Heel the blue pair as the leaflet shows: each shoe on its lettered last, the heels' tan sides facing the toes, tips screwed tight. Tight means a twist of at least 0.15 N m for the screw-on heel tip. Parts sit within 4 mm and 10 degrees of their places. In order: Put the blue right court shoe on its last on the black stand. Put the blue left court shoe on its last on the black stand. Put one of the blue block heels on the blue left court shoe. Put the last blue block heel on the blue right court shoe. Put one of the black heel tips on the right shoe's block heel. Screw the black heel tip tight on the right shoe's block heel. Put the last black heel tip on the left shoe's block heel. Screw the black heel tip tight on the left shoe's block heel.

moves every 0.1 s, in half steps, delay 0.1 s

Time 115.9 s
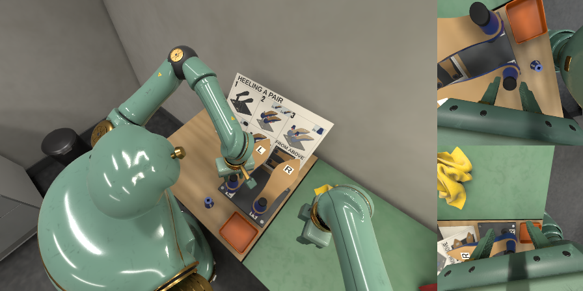C558 R558651274500600500450500414066e545593203 L511665318500600500406500467041e474593378

L498498498498388500500
L500500498498388500500
L500500500500388500500e482448457
L498498500500388502500e488466471
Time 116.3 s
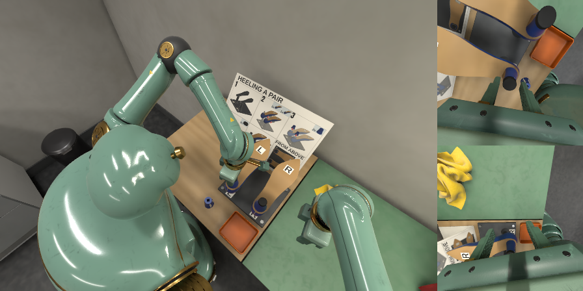C558 R558651274500600500450500414066e545593203 L511666318501600500460500408041e471582371

L498498500498388500500e496490491
L500500500498388500500e498498500
L500498500498388500500e498498498
L498498500500396500500e498498498
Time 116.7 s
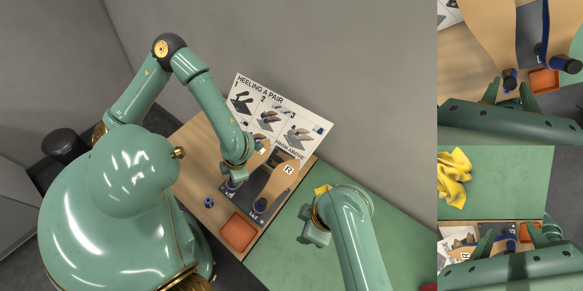C558 R558651274500600500450500414066e545593203 L511666318501600500532500405041e469577367

L498498500500434500500
L498500500500476500500
hold
hold
